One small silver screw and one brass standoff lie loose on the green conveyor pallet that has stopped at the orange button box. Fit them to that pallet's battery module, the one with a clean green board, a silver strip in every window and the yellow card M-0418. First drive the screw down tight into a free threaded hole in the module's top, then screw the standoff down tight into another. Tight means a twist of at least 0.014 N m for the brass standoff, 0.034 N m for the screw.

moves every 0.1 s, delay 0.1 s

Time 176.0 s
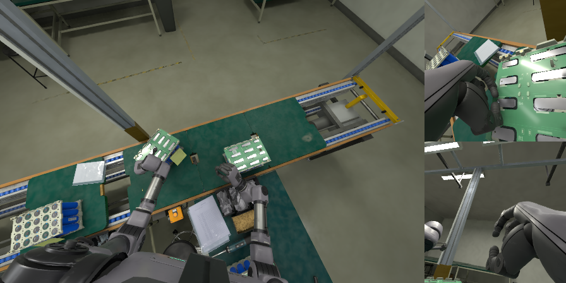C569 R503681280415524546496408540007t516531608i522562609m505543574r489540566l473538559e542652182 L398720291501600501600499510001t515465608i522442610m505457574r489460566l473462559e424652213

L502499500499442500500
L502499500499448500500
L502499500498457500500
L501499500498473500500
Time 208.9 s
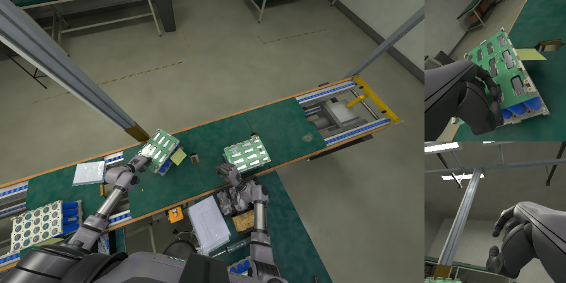C569 R503681280415524546496408540007t516531608i522562609m505543574r489540566l473538559e542652182 L398721292500600499471499404001t516466607i522443609m505457573r489460565l473463558e387634199

L500500499501456501500i500499501m500500501
L499500498501452501500
L500500499501448501500
L500500498500447501500
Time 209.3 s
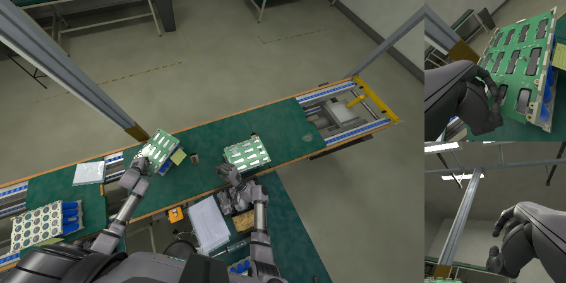C569 R503681280415524546496408540007t516531608i522562609m505543574r489540566l473538559e542652182 L398721292500600500534500406002t515466608i522441610m505457574r489460566l473463559e401641193

L500500498500445501500
L500500498500445501500
L501500499500446501500
L501500499499445500500
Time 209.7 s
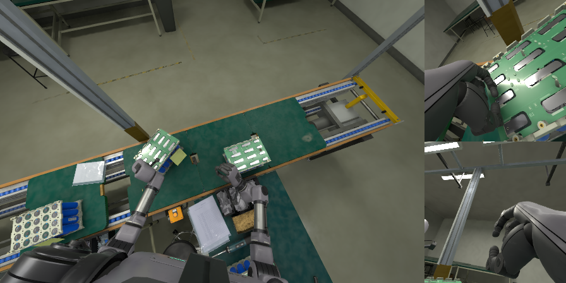C569 R503681280415524546496408540007t516531608i522562609m505543574r489540566l473538559e542652182 L398721291501600501590500456002t515466608i522442610m505457574r489460566l473463559e417649199

L501500498499446500500
L501500498499446500500i500499500
L502500499498446500500
L502500500498445500500
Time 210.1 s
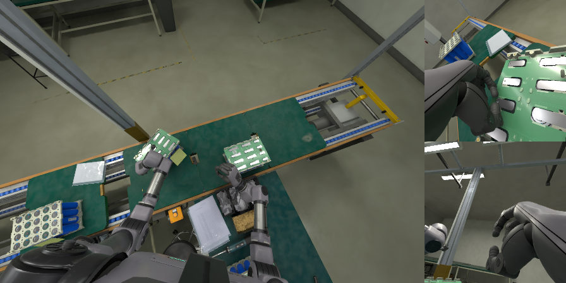C569 R503681280415524546496408540007t516531608i522562609m505543574r489540566l473538559e542652182 L399721291500600502595499530002t515466608i522441609m505457574r489460566l473463559e425652216

L502500500498448500500
L502500500498453500500
L501499500498464500500
L501499499499480499500
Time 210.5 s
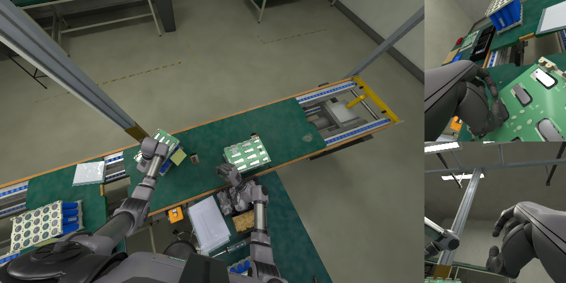C569 R503681280415524546496408540007t516531608i522562609m505543574r489540566l473538559e542652182 L400721291499600500554500584002t515466608i522441609m505457574r489460566l473463559e425650234

hold
L500500499
hold
L499500501500500500500t500498500i500502500
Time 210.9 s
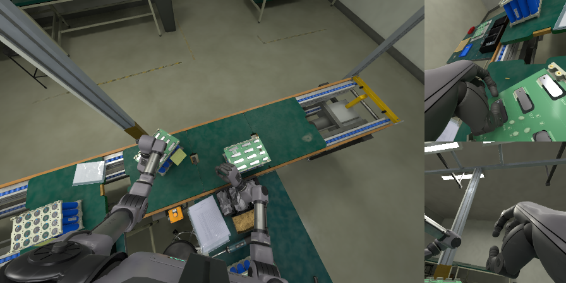C569 R503681280415524546496408540007t516531608i522562609m505543574r489540566l473538559e542652182 L400721291500600500544500590002t515466608i522441609m505457574r489460566l473463559e423649237

Lt500495500i499505500
L500500500
Li499505500
Lt500502500i499505500
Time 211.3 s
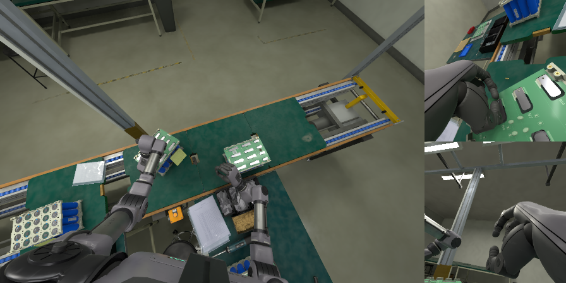C569 R503681280415524546496408540007t516531608i522562609m505543574r489540566l473538559e542652182 L400720291500600500544500590000t515462608i522445610m505457574r489460566l473463559e423649237

Lt501500499i500501499
Lt502494497i500505496m500500498r500500498l500500499
Lt502486493i499510492m500500497r500500497l500500497
Lt503482490i499514489m500500497
Lm500500497r500500497
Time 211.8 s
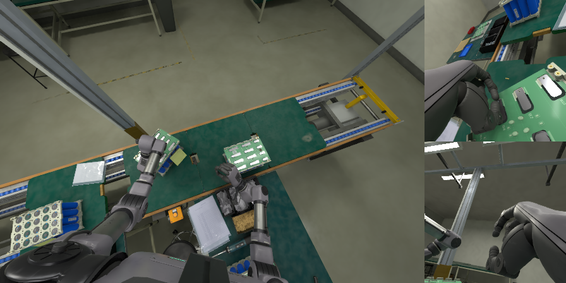C569 R503681280415524546496408540007t516531608i522562609m505543574r489540566l473538559e542652182 L400721291500600500544500590000t515463608i521447609m505457573r489460565l473462558e423649237

L500500500500504500500t503482490i499516489m500500497r500500497l500500498
L499500499500517500500m500500497l500500498
L499500499500531500500m500500497r500500497l500500498
L498501499500543500500t503482489i499516488m500500497l500500498
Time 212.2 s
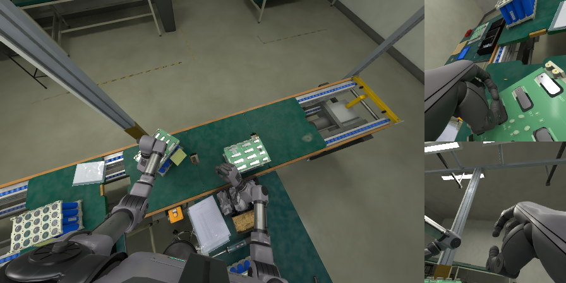C569 R503681280415524546496408540007t516531608i522562609m505543574r489540566l473538559e542652182 L400721291500600500552500585000t515462609i521447609m505457569r489460561l473462555e424649236

L498501500500550500500m500500497r500499497l500499498
L498501500500552501500
L498501500501552501500m500499497r500499498l500499498
L498501501501552500500
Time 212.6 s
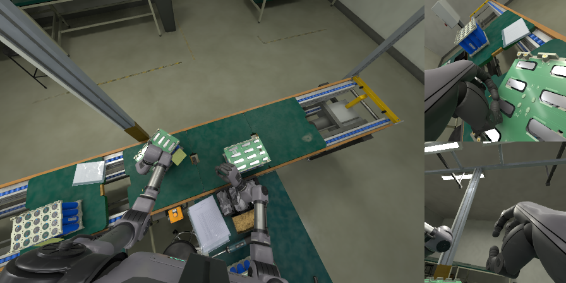C569 R503681280415524546496408540007t516531608i522562609m505543574r489540566l473538559e542652182 L399721291500600500593500536000t516462609i521448609m505457565r488459558l473462553e426652221

L498501501500553500500
L498500502500552500500m500499499r500499499l500499499
L498500502500552500500
L499501502501552499500
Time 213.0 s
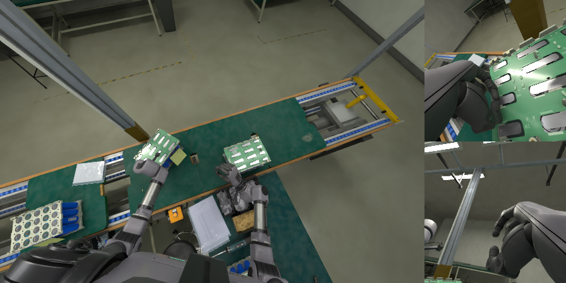C569 R503681280415524546496408540007t516531608i522562609m505543574r489540566l473538559e542652182 L398721291500600499593500463000t516462609i521448609m505455563r488458557l473461551e420650203

L499501502501553499500
L500500502501552499500
L500500502500552499500
L500500502500550499500
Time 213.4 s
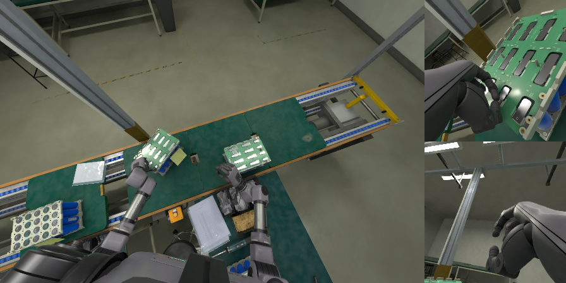C569 R503681280415524546496408540007t516531608i522562609m505543574r489540566l473538559e542652182 L398721292499600499544500410000t515462609i521448609m505455562r488458556l472460551e406644194

L501500502501545499500
L501500501501543499500
L501501501500544499500
L501501501499542500500
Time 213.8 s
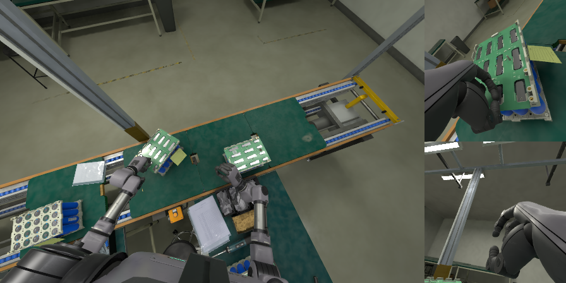C569 R503681280415524546496408540007t516531608i522562609m505543574r489540566l473538559e542652182 L398721293499600500478500402000t515462609i521447609m505455562r488458556l472460551e391636196

L501501501499540499500
L501500500500531499500
L501500500500517499500
hold
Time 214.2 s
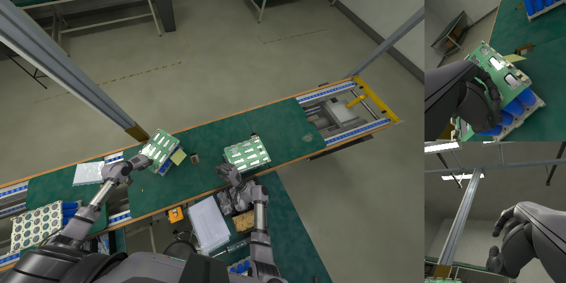C569 R503681280415524546496408540007t516531608i522562609m505543574r489540566l473538559e542652182 L399721293499600501431500427000t516461608i521448609m505455562r488458556l472460551e381631207

hold
Lt502486492i499513491r500499500l500499500
Lt501494497i500505497
Lt500501500i500499500r500501500l500501500
Lr500501500l500501500
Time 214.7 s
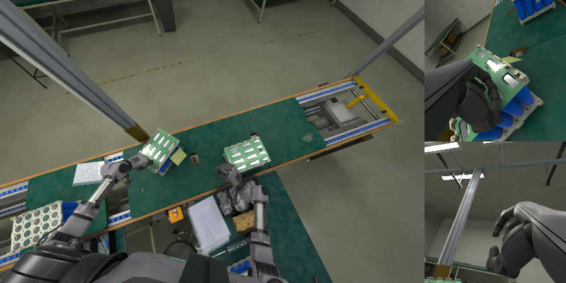C569 R503681280415524546496408540007t516531608i522562609m505543574r489540566l473538559e542652182 L399721293500600500428500430000t516461608i521448609m505455562r488457556l472460551e381631208

Lt500501500
Lt500502500i500498500
Lt500504500i500497500
Lt500507500i501492500m500501503r500501502l500501502
Lm500501506r500501505l500501504
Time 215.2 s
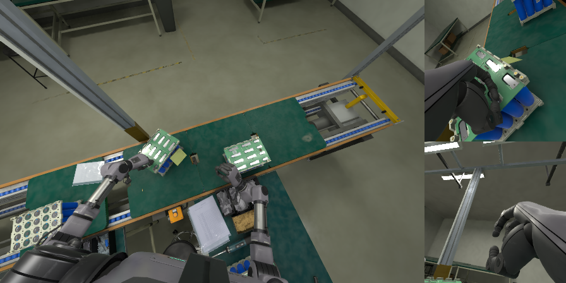C569 R503681280415524546496408540007t516531608i522562609m505543574r489540566l473538559e542652182 L399721293500600500428500430000t516464608i522446609m505455562r488458556l472461551e381631208

Lt500504500r500501507l500501505
Lm500500506l500501505
Li500499500m500500505r500501505l500501504
Lm500501505l500500503
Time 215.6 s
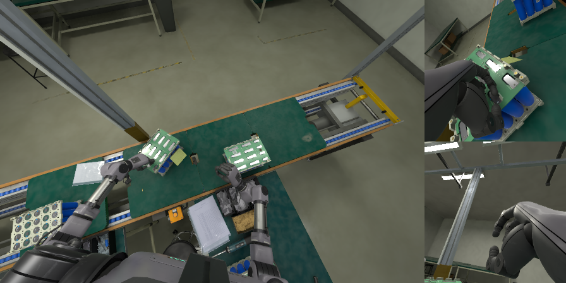C569 R503681280415524546496408540007t516531608i522562609m505543574r489540566l473538559e542652182 L399721293500600500428500430007t516469608i522439609m505456569r489459563l473462556e381631208

Ll500500502
L500498500r500500501
L500494500
L500489500
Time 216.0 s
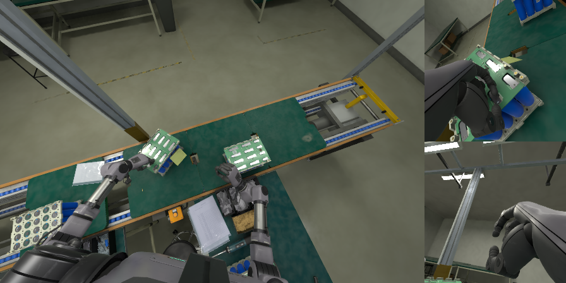C569 R503681280415524546496408540007t516531608i522562609m505543574r489540566l473538559e542652182 L399720293500600500428500430007t515470608i522438609m505457574r489460566l473462559e381631208

L500484500t500499500
L499481501
L499486501
hold
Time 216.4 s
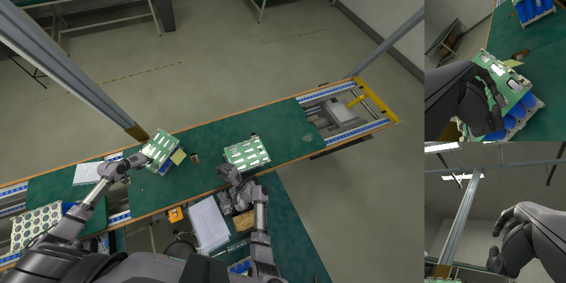C569 R503681280415524546496408540007t516531608i522562609m505543574r489540566l473538559e542652182 L399714293500600500428500430007t516469608i522438609m505457574r489460566l473462559e376626207

hold
L501500500
L500500500500499499500t500499500i500501500
L500508500500493499500t500500501i500501500
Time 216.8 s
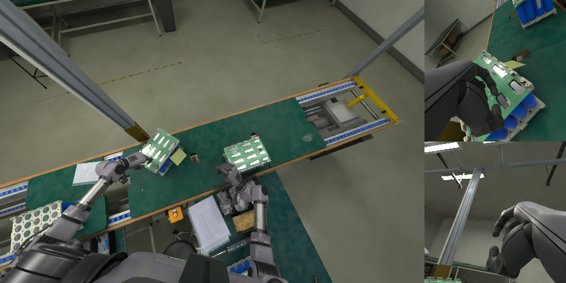C569 R503681280415524546496408540007t516531608i522562609m505543574r489540566l473538559e542652182 L399713293500600500428500430006t516469608i522438609m505457574r489460566l473462559e375625207

L499516499500486500500t501496498i500504498m500500499r500500499l500500499
L501519499500481500500t500499500i500501500m500500501r500500501l500500501
L500516499500480501500r500500501l500500501
L499510500500474501500t500494498i499506498m500500499r500500499l500500499
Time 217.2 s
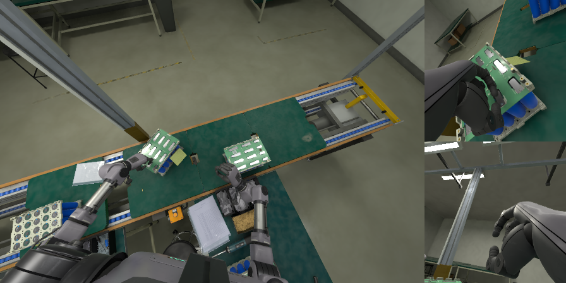C569 R503681280415524546496408540007t516531608i522562609m505543574r489540566l473538559e542652182 L399718293501600500441500419003t516467607i522441608m505457574r489460566l473462559e380630204

L499505499500467501500t500500501i500500501m500499500r500500499l500500499
L499501498501461500500t500498500i500502500
L499500498501458500500t499502502i500498502m500500501r500500501l500500501
L500500499500455501500t500501501
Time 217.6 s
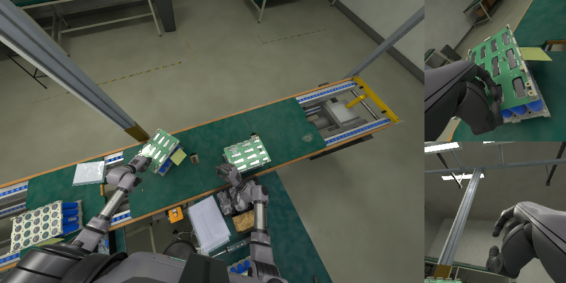C569 R503681280415524546496408540007t516531608i522562609m505543574r489540566l473538559e542652182 L398721292500600499480500402001t516465608i522442609m505456574r489460565l473462559e391636197

L500500499500451501500
L500500499501448501500t500501500i500499500
L499500498501446501500
L500500498500446501500
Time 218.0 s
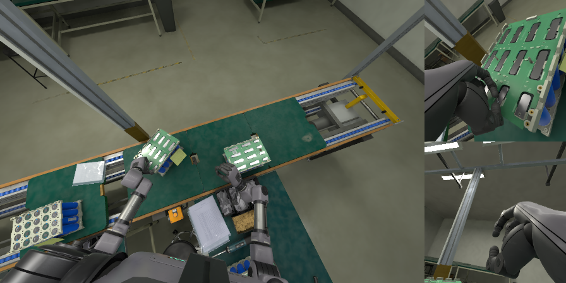C569 R503681280415524546496408540007t516531608i522562609m505543574r489540566l473538559e542652182 L398721292501600500546499411001t516466609i522442610m505457574r489460566l473462560e406644194

L501500498500445501500
L501500499499444501500
L501500499499445501500
L501500499499445500500
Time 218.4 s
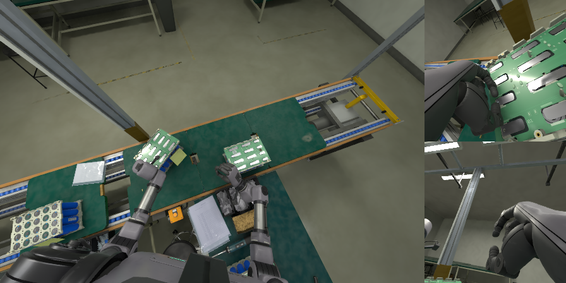C569 R503681280415524546496408540007t516531608i522562609m505543574r489540566l473538559e542652182 L398721291501600501595500468002t515466608i522441609m505457574r489460566l473462560e420650203

L502500498499447500500
L502500499498445500500
L502500500498446500500
L502500500498448500500
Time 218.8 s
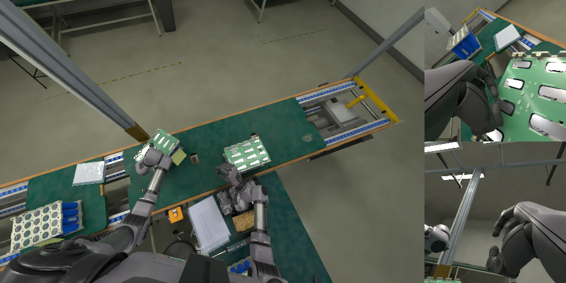C569 R503681280415524546496408540007t516531608i522562609m505543574r489540566l473538559e542652182 L399721291500600501591499542002t515466608i522442609m505457574r489460566l473462560e426652222

L502500500499454500500
L501500500499467499500
L500499499499483499500
L500499499
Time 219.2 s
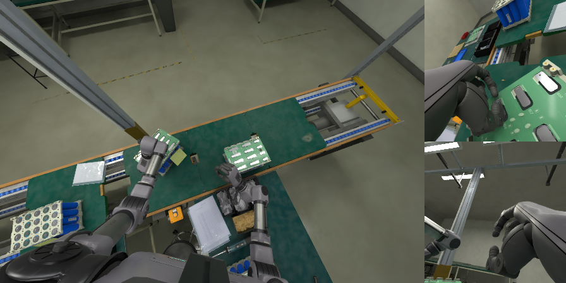C569 R503681280415524546496408540007t516531608i522562609m505543574r489540566l473538559e542652182 L400721291499600501548500588002t515466608i522442609m505457574r489460566l473462560e424649236

hold
hold
Lt500497500i500503500
Lt500495500i499505500
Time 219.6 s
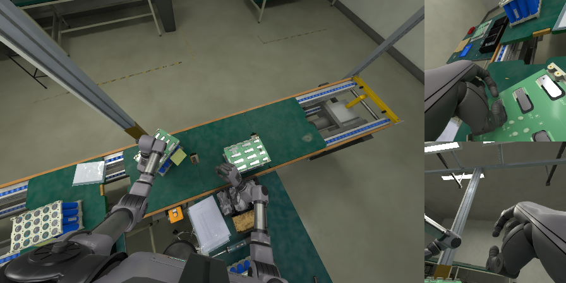C569 R503681280415524546496408540007t516531608i522562609m505543574r489540566l473538559e542652182 L400720291500600500544500590002t515466608i522441610m505457574r489460566l473462560e423649237

hold
Lt500496500i499505500
Lt500501500i500501500
Lt501497498i500503498m500500499r500500499l500500499
Lt502490494i499509493m500500497r500500497l500500497
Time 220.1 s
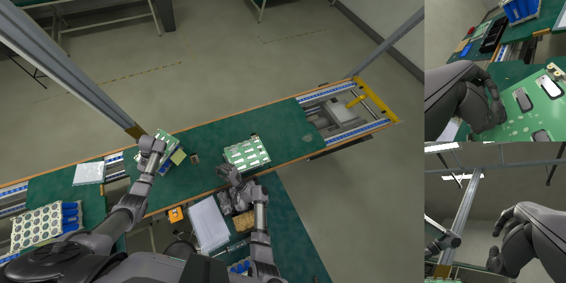C569 R503681280415524546496408540007t516531608i522562609m505543574r489540566l473538559e542652182 L400720291500600500544500590000t515462609i521447610m505457574r489460566l473462560e423649237

Lt503484490i499514489
Lt503484490m500500497r500500497l500500497
Lt503483491i499512492m500500497r500500497l500500498
L499500500500506500500m500500497r500500497l500500498
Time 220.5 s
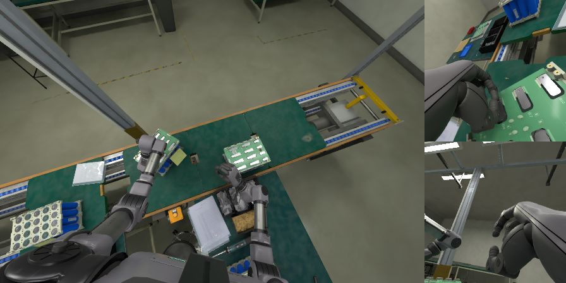C569 R503681280415524546496408540007t516531608i522562609m505543574r489540566l473538559e542652182 L400721291500600500544500590000t515459606i521451607m505457571r489460563l473462557e423649237

L499500500500520500500m500500497r500500497l500500498
L499501499500534500500t504485492i499514491m500500497r500499497l500500498
L499501499500545500500i499514490m500500497r500499497l500499498
L499501500500550500500t504489494i499511493m500500497r500499497l500499498
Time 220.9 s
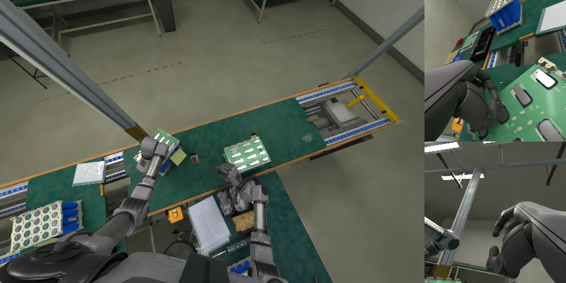C569 R503681280415524546496408540007t516531608i522562609m505543574r489540566l473538559e542652182 L399721291500600500565500576000t514457606i521451608m505456567r489460559l473462554e425650232

L498500500500552500500t503494497i500506496m500500497l500499498
L498500500501552500500t503496498i500505497m500500497r500499498l500499498
L498500501501552500500t504489494i499511493m500499498
L498500501501553500500t505484491i499515489r500498499l500499499
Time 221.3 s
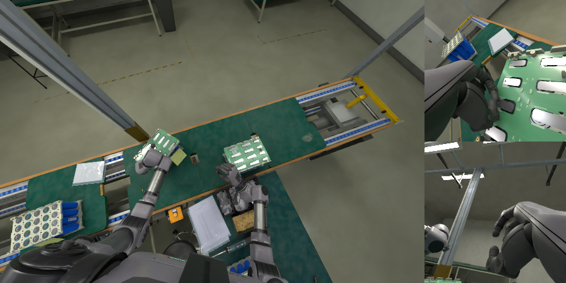C569 R503681280415524546496408540007t516531608i522562609m505543574r489540566l473538559e542652182 L399721291501600499599500514000t513457607i521451608m505456564r488459556l473461552e425652215

L498500502501553500500
L499500501501553500500t505487493i499512492m500499500r500499500l500499500
L499500502501552500500t505494498i500505497m500500501r500501502l500500501
L499500502501552499500t505496499i500503498m500500503r500501503l500501502
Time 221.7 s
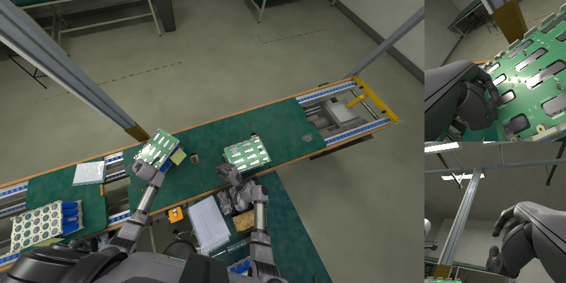C569 R503681280415524546496408540007t516531608i522562609m505543574r489540566l473538559e542652182 L398721291500600499582500443000t512455606i521453607m505455563r488457555l472460551e416648199

L500500502501554499500t504495498m500500502r500501502
L500500502501551499500t504492496i499506496m500500499r500499499l500499499
L501500502501548499500t505487493i499512492m500500499r500500499l500499499
L501501502500544499500t506485491i499514490
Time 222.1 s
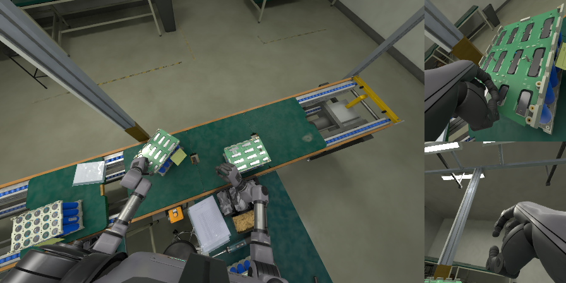C569 R503681280415524546496408540007t516531608i522562609m505543574r489540566l473538559e542652182 L398721292499600500522500403000t513457607i521451608m505455564r488458557l472461552e401641193

L501501501500544499500t504490495i499509494
L501500501500544500500t504498499i500502499m500500502r500501502l500501502
L501500500499542500500t504499500i500500501m500501505r500501504l500501504
L501500500499539499500t505495498i500504498r500501504l500501504
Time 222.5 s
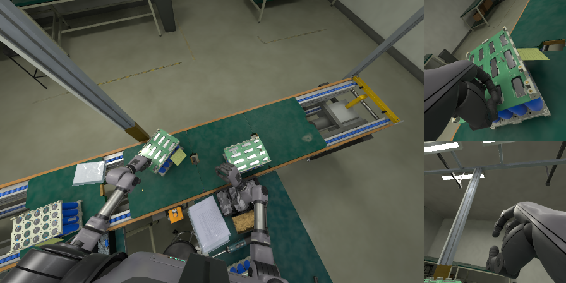C569 R503681280415524546496408540007t516531608i522562609m505543574r489540566l473538559e542652182 L398721293499600500461500408000t512455607i521452608m505455564r488458557l472460552e387634199

L501500500499528499500t505488494i499510493m500500502r500500502l500501501
L501501500500513499500t504489495i499509494m500500499r500500499l500500499
Lt504493497i500506496
Lt503502501i500499501m500500501r500500501l500500501
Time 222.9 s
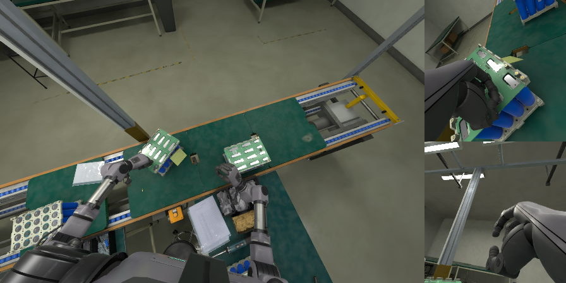C569 R503681280415524546496408540007t516531608i522562609m505543574r489540566l473538559e542652182 L399721293500600501429500430000t512455607i521452608m505456568r488459560l473461554e381631208

Li500498501m500500503r500501503l500501503
Lt503499499i500501499
Lt502498499i500501499m500500499r500500499l500500499
Lt502500499i500499500m500500499r500499499l500500499
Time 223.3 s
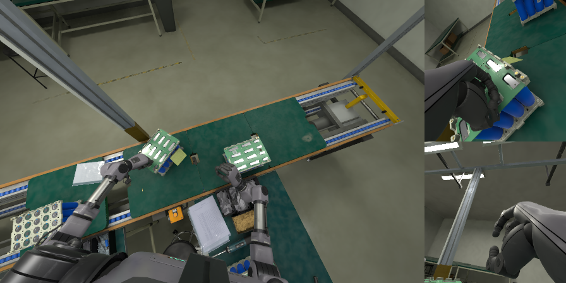C569 R503681280415524546496408540007t516531608i522562609m505543574r489540566l473538559e542652182 L399721293500600500429500430000t513457608i521450609m505456570r489460562l473462557e381631208

Lt502505500i501494501m500500501r500500501l500500501
Lt502511500i501488501m500500505r500501504l500501503
Lt501512500i501487501m500500505r500501505l500500504
Lt502511501
L500500500500501500500t500505500i500497500l500500501
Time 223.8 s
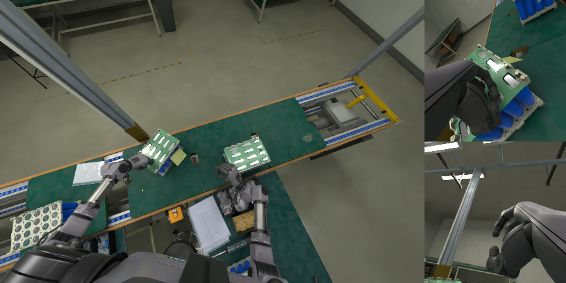C569 R503681280415524546496408540007t516531608i522562609m505543574r489540566l473538559e542652182 L399721293500600500429500430003t514466608i522440609m505456573r489460565l473462558e381631208

L500499500t501501501
Li500499500
L500497500t501497499i500502499m500500499r500500499l500500499
L500492500t501495498i500504498m500500497r500500497l500500497
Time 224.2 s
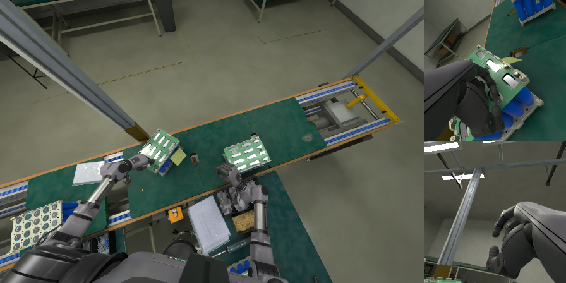C569 R503681280415524546496408540007t516531608i522562609m505543574r489540566l473538559e542652182 L399720293500600500428500431009t515471608i522437609m505456574r489460566l473462559e381631208

L500486500t500499500i500500501m500500501r500499500l500500501
L500481500t500499500i500501500m500500501r500499500l500500501
L500483501t499502501i500499501m500500502r500500502l500500502
L500491501
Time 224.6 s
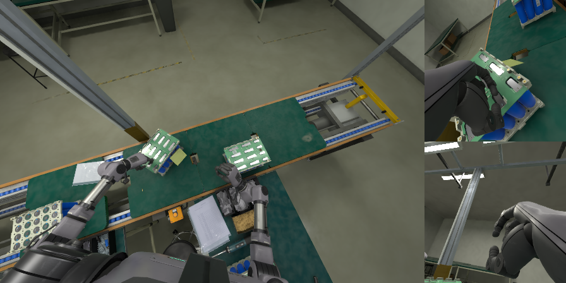C569 R503681280415524546496408540007t516531608i522562609m505543574r489540566l473538559e542652182 L399715293500600500428500431006t516468608i522438609m505456574r489459565l473462559e377627207

L500497500
hold
hold
L500509500500503500500t501496500i500503500
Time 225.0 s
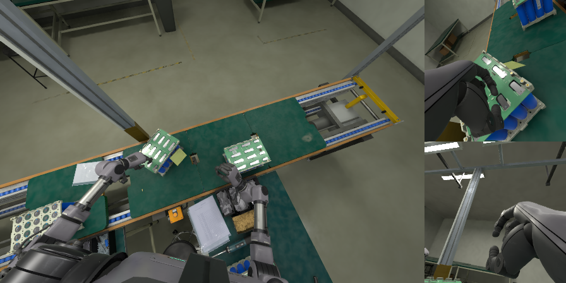C569 R503681280415524546496408540007t516531608i522562609m505543574r489540566l473538559e542652182 L399713293500600500428500431007t515469608i522438609m505456574r489460566l473462560e375625207

L500517500500506500500t501497499i500502499
L501518500500508500500t501493497i500506497m500500498r500500498l500500498
L501514500500508500500t500499500i500502500m500500501r500500499l500501500
L500510500500506500500i500501500m500501500l500500501
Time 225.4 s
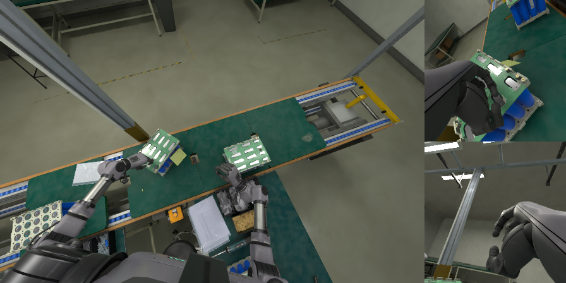C569 R503681280415524546496408540007t516531608i522562609m505543574r489540566l473538559e542652182 L399718293500600500423500436002t516466607i522441608m505456574r489460566l473462559e379629209

L500506500t500495498i499505498m500500498r500500498l500499499
Lt500500501i500500501m500500501r500500501l500499500
Lt500498500i500502500m500499500r500500501
Lt501494498i500505498m500500497r500500498l500500498
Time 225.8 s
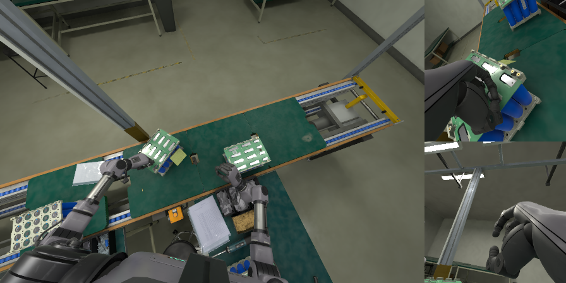C569 R503681280415524546496408540007t516531608i522562609m505543574r489540566l473538559e542652182 L399721293500600500420500440000t516462606i522445607m505457573r489460564l473462558e381631211

Lt501493497i500507497m500500497
Lt501492497i500506497m500500497
Lt501492497i500505499m500500497r500500497l500500498
L502500501t501491496i499505498m500500497l500500498
